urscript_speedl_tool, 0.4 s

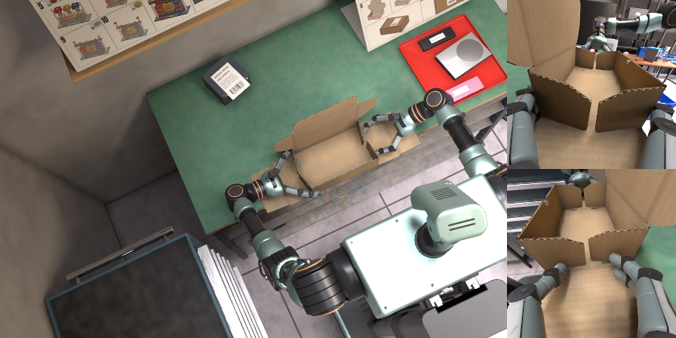R 156 1725 586, -80 52 -29, -34 -1 94, 66, tips 0 -46 147, 12 34 150, -12 40 147. L -59 1718 492, 89 19 42, 43 -4 -90, 126, tips 0 85 139, 12 -79 144, -12 -80 142. Base. Camera 2571, -12 95 28, 99 13 0

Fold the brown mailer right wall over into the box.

speedl(in_tool([0.006, -0.014, -0.085, -0.12, -0.19, 0.04]), a=5) # right
rq_move(106) # right
set_thumb([0.000, -0.003, -0.002]) # right
set_index([0.000, 0.015, -0.008]) # right
set_middle([0.000, 0.005, -0.001]) # right
speedl(in_tool([0.000, 0.000, 0.000, 0.00, 0.00, 0.00]), a=5) # left
rq_move(0) # left
set_thumb([0.000, -0.005, 0.002]) # left
set_index([0.000, 0.003, 0.000]) # left
set_middle([0.000, 0.006, 0.002]) # left
set_base([0.000, 0.000, 0.000])
